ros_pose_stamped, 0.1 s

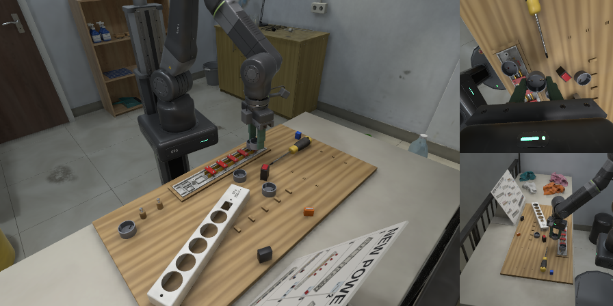R 447 115 103, 0 0 -100, 100 -9 0, 40. Base. Camera 1012 -306 556, -71 41 -58, 52 86 -3
pose: {position: {x: 0.4470, y: 0.1146, z: 0.1026}, orientation: {x: 0.740, y: 0.673, z: 0.002, w: 0.001}}
gripper: {position: 0.0397}
base: {forward: 0.0000, left: 0.0000, turn_left: 0.000}

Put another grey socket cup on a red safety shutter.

pose: {position: {x: 0.4046, y: 0.1008, z: 0.0919}, orientation: {x: 0.675, y: 0.738, z: 0.000, w: -0.001}}
gripper: {position: 0.0298}
base: {forward: -0.0001, left: 0.0001, turn_left: 0.000}
